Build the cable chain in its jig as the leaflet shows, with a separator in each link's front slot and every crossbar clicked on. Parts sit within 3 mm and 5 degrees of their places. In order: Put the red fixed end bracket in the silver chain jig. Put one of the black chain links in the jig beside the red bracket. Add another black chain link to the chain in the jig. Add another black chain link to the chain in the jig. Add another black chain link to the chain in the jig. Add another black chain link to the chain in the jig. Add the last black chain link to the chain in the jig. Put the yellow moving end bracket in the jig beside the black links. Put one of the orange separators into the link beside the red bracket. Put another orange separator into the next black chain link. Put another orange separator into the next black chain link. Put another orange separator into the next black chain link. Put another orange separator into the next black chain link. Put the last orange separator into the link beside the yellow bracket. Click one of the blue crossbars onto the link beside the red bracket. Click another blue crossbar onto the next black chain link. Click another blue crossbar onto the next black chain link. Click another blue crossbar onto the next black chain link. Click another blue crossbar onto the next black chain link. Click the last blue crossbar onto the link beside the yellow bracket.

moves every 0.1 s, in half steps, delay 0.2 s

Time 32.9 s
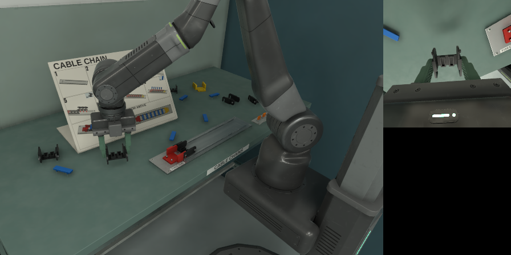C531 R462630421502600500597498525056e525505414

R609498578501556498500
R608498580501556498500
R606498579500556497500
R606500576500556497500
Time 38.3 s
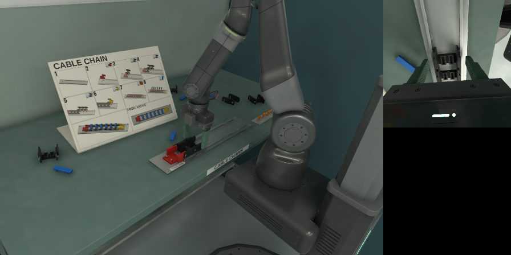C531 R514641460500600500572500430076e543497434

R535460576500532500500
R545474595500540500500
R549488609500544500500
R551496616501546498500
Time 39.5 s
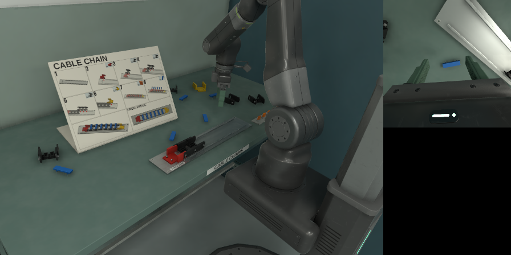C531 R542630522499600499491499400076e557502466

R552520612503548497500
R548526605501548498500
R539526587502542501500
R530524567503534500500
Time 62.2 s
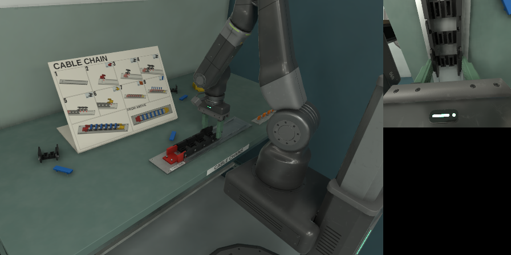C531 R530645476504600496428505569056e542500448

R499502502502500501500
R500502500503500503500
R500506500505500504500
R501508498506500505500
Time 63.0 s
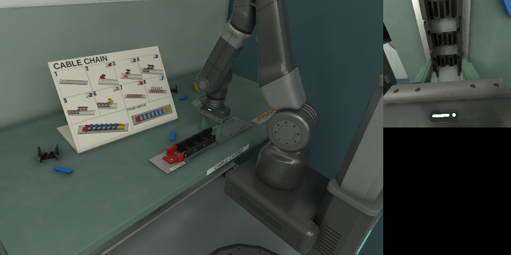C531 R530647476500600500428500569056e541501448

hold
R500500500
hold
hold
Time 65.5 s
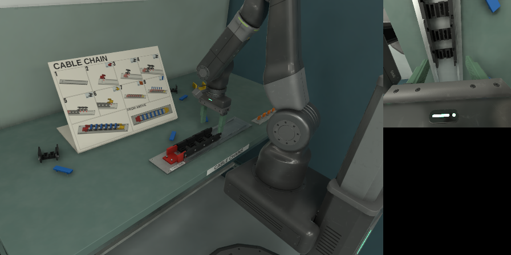C531 R528635480500600500435500576076e553496442

R453488612500568500500
R451498618500572500500
R452500619501572498500
R452500619501572498500
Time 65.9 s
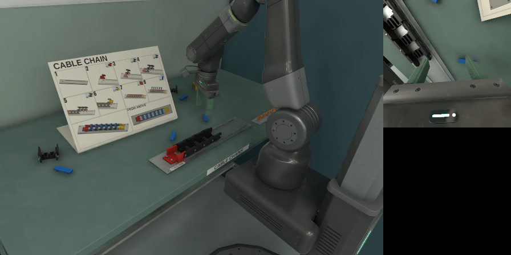C531 R519630501500600500475500597076e547500454

R451500618500572500500
R451500618502574501500
R451498618502574501500
R454498618502572501500
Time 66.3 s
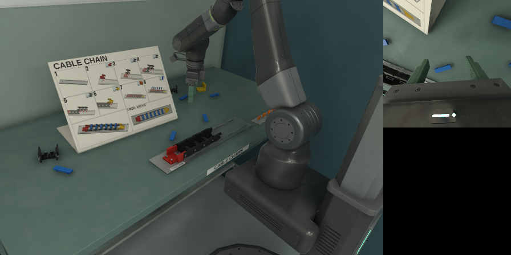C531 R508630527500600499528501596076e538510469

R452504616502572501500
R452510616503574500500
R453518612501572498500
R457524605502570501500
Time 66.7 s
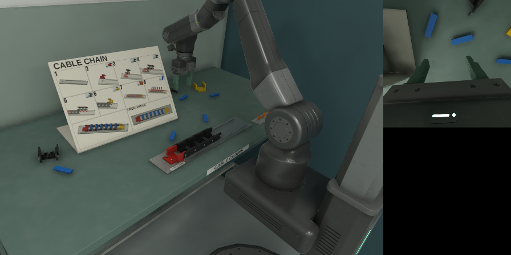C531 R496631556500600500579500562076e531525484

R465524588502562501500
R472520568502552501500
R480514546502536501500
R490508528502522501500
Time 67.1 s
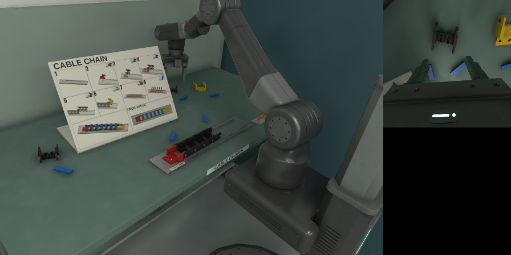C531 R489636574501600499597500524076e524544497

R495502512
hold
hold
hold
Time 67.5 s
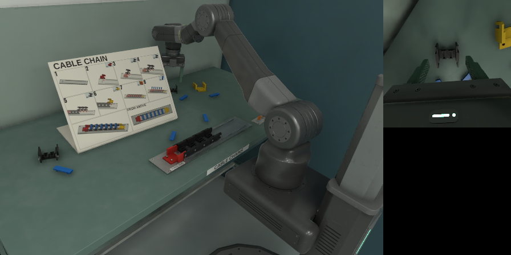C531 R486638579500600500599500510076e523548500

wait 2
R503504497500502500500
R503512497500504500500
R503522497500506500500
R503526497
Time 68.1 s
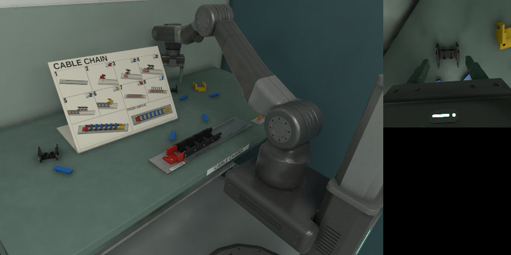C531 R486639579500600500600500509076e523549500

R503530497
R503530497
R500524497
R500516497
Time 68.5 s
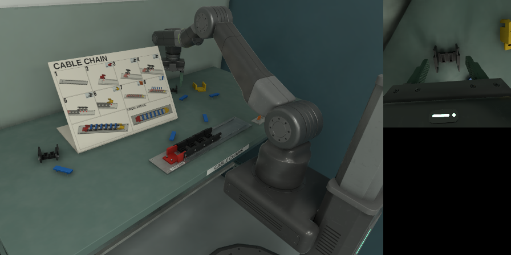C531 R487645579500600500600500507076e523551501

R500508497
R501502498
hold
R501498498500502500460
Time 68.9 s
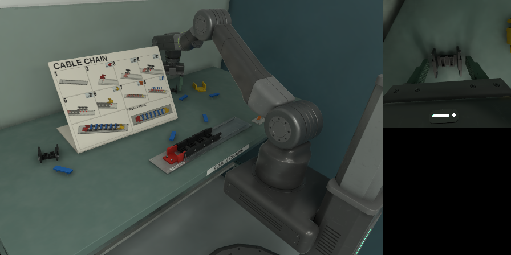C531 R487648579500600500600500507076e522552501

R501498498500502500460
R501498498500500500460
hold
R501498498502500501460
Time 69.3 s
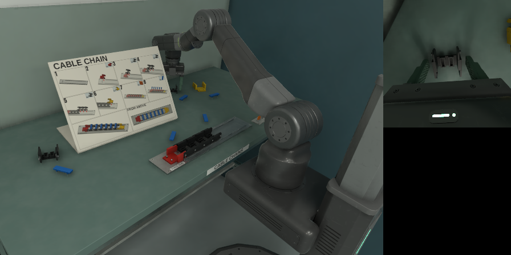C531 R487648579500600500600500507061e522553501

R500498497502500501460
R500498497500500500490
R500498497500500500490
R501498498500500500490
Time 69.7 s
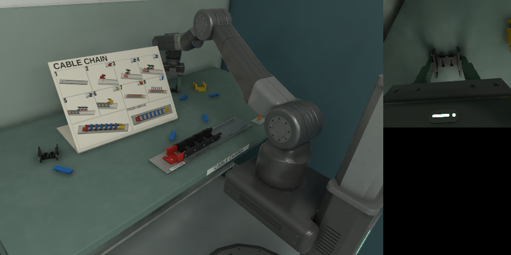C531 R487648579500600500600500507056e522552501

hold
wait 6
R501498496
hold
hold
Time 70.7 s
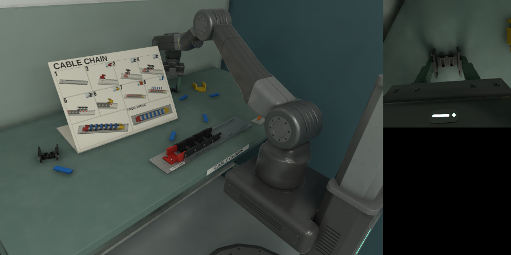C531 R487648579500600500600500507056e522552501

hold
R500488500
R501476498
R502458494
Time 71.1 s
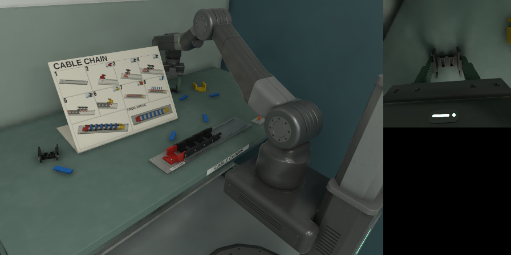C531 R487647578500600500600500507056e522552501

R506446487501502498500
R515438473501506498500
R524442452500512500500
R538452430498518499500
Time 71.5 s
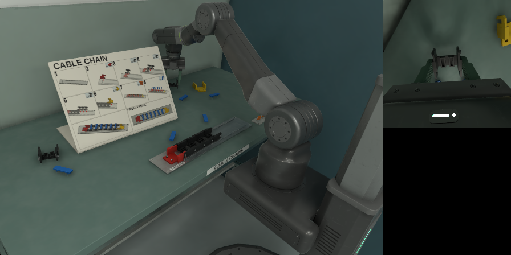C531 R488637576500600501600500505056e524544497

R547466409498522499500
R554480399500524497500
R555490394500524497500
R556496393498526499500
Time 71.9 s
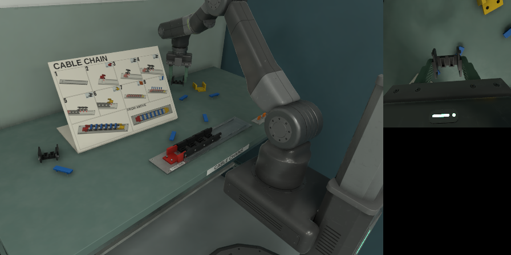C531 R498630558501600500599499489056e532525485

R556498393498526499500
R559498393500526497500
R556498393500526497500
R556498393497526497500
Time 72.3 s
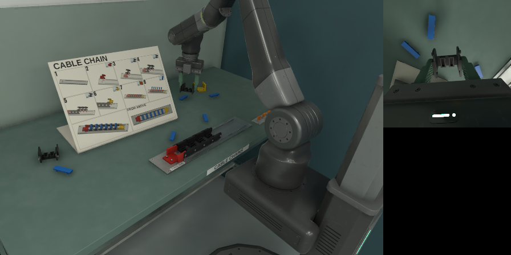C531 R510630536502600500596498471056e539511472

R556498393497526497500
R559500393498526499500
R557498391498526499500
R556498396498526499500
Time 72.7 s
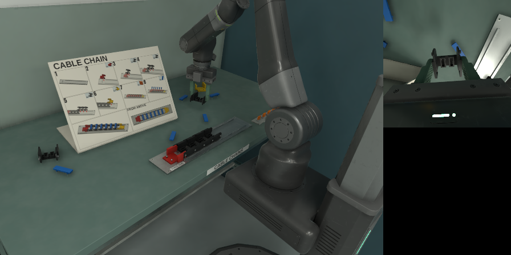C531 R522630513503600499588497453056e547502459

R552500400498524499500
R548508412498522499500
R538514427498520499500
R528522448498516499500
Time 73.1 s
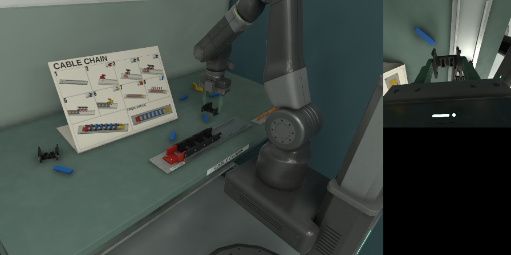C531 R533631492503600498578496437056e555496447

R518528466498512499500
R510528482
R504524493
R501516498
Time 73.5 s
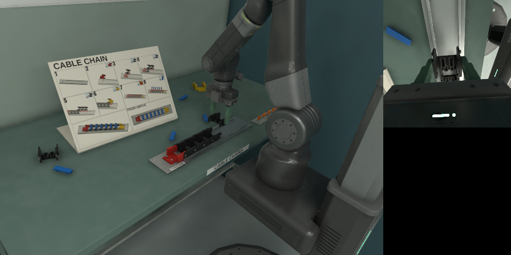C531 R537636484504600497572495431056e554496446

R500510500
hold
R501500498
hold
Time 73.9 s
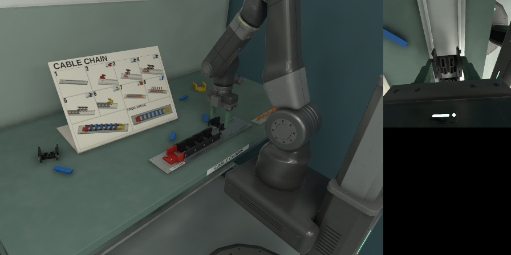C531 R537639484504600497572495431056e551497448

hold
hold
hold
R500500500
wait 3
R502502501
R502506501
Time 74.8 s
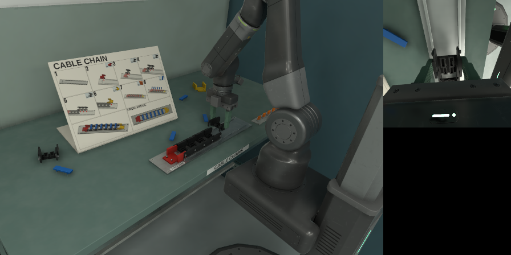C531 R537639484504600497572495431056e551497448

R502510501
R504506498
R505502497
R504502495
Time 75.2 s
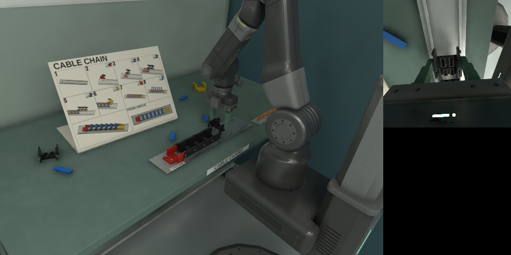C531 R538640484504600497572495431056e550498450

R501504498
R500508500
R500510500
R501510498
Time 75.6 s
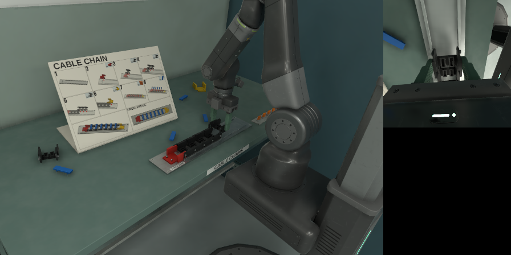C531 R538641484504600497572495431056e549499451

R501510498
R501512498
R501510498
R501508498
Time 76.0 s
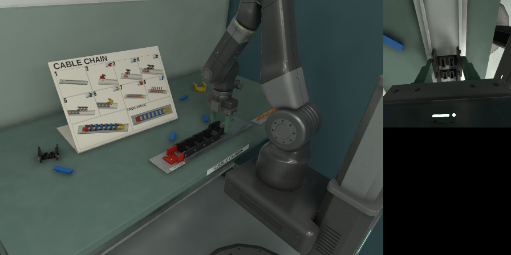C531 R538644484504600497572495431056e547500453

R500506500
R499504502
R497502503
R499502502503500503500
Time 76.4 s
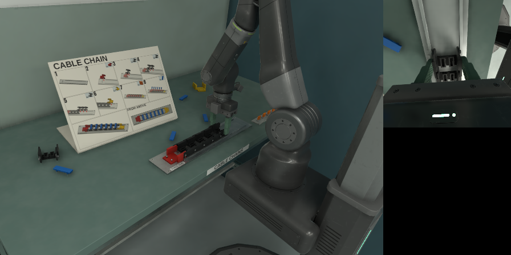C531 R538646484504600497572495431056e546501454

R500502500503500505500
R501506498505500507500
R501508498506500505500
hold
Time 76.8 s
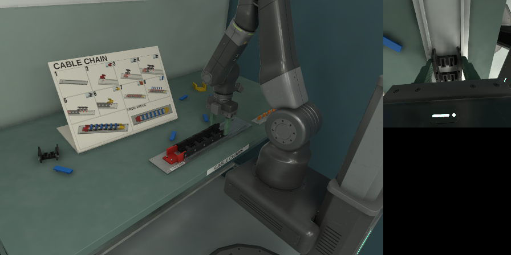C531 R538646484501600499572498431056e546501455

hold
hold
R501502498500500500520
hold
hold
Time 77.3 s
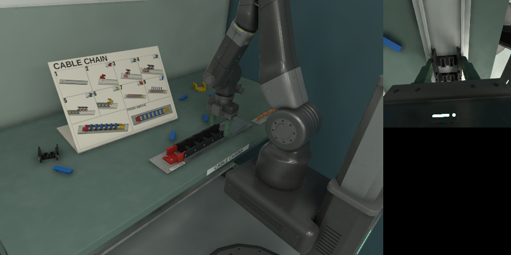C531 R538647484500600500572500431056e546501454

hold
hold
hold
hold
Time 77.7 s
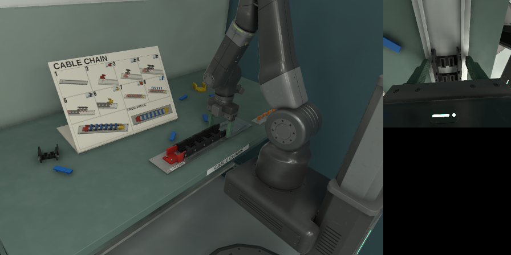C531 R538647484500600500572500431076e545501455

hold
R500490500
R500480500
R500462494
R495448488500498500500
R486442470500494500500
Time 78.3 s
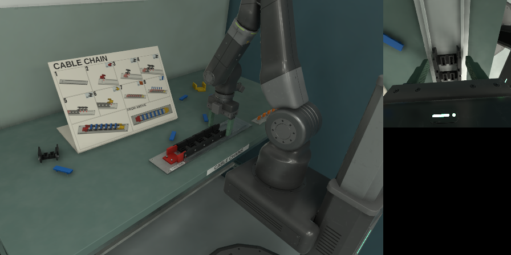C531 R538643484500600500572500431076e549499451

R476448448500490500500
R461460423500484500500
R446474405500480500500
R434486395498478499500
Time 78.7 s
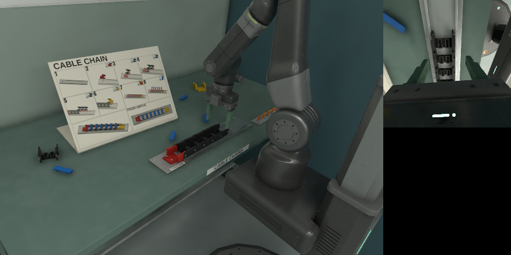C531 R533632474500600501577500436076e559493436

R427496391497476500500
R418500395499476502500
R414502400499476502500
R407502406497474500500
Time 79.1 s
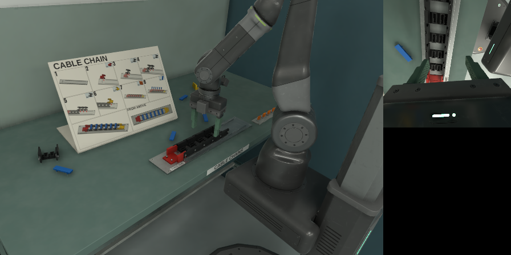C531 R517630451500600501587500450076e558492426

R400502414497474500500
R391500422499476502500
R387500429499476502500
R383502441497476500500
